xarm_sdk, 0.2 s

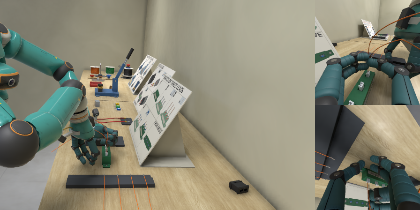R 419 -80 32, 23 19 -96, -62 78 0, 10, tips 0 -14 145, 12 14 146, -12 13 146. L 477 -36 74, 38 -92 -2, -92 -38 -4, 0, tips 0 7 129, 12 -5 131, -12 -4 131. Base. Camera 421 -1020 435, 21 95 -22, 98 -19 9
right.set_servo_cartesian([418.9, -79.5, 31.7, 179.9, 17.2, -141.4])
right.set_gripper_position(70)
right.move_thumb(0.0, -14.1, 145.0)
right.move_index(11.5, 14.0, 146.3)
right.move_middle(-11.5, 12.9, 146.2)
left.set_servo_cartesian([477.4, -35.7, 73.8, -112.1, -87.7, -135.5])
left.set_gripper_position(0)
left.move_thumb(0.0, 6.7, 129.4)
left.move_index(11.5, -4.8, 131.0)
left.move_middle(-11.5, -3.9, 131.1)
base.move(0.0, 0.0, 0.0)

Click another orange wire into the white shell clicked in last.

right.set_gripper_position(73)
right.move_thumb(0.0, -13.6, 145.0)
right.move_index(11.5, 13.9, 146.3)
right.move_middle(-11.5, 12.4, 146.2)
left.set_servo_cartesian([477.4, -34.6, 72.3, -106.1, -87.8, -141.2])
left.move_thumb(0.0, 2.4, 127.0)
left.move_index(11.5, -1.3, 128.8)
left.move_middle(-11.5, 0.6, 128.5)
base.move(0.0, 0.1, 0.0)
